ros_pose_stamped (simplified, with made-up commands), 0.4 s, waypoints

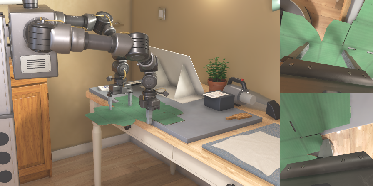R 561 -91 31, 0 0 -100, 26 -96 1, 0. L 484 154 39, 0 0 -100, 96 27 0, 109. Base. Camera -52 -1805 733, 30 91 -29, 95 -31 1
right_pose: {position: {x: 0.5615, y: -0.0908, z: 0.0315}, orientation: {x: 0.991, y: 0.133, z: 0.000, w: 0.002}}
right_gripper: {position: 0.0000}
left_pose: {position: {x: 0.4839, y: 0.1544, z: 0.0388}, orientation: {x: -0.605, y: -0.796, z: 0.001, w: 0.001}}
left_gripper: {position: 0.1092}
base: {forward: 0.0000, left: 0.0000, turn_left: 0.000}

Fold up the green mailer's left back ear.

right_pose: {position: {x: 0.5609, y: -0.0829, z: 0.0525}, orientation: {x: 0.991, y: 0.134, z: -0.001, w: 0.000}}
right_gripper: {position: 0.0003}
left_pose: {position: {x: 0.4835, y: 0.1549, z: 0.0300}, orientation: {x: -0.606, y: -0.795, z: 0.018, w: 0.013}}
left_gripper: {position: 0.1100}
base: {forward: 0.0000, left: 0.0000, turn_left: 0.001}
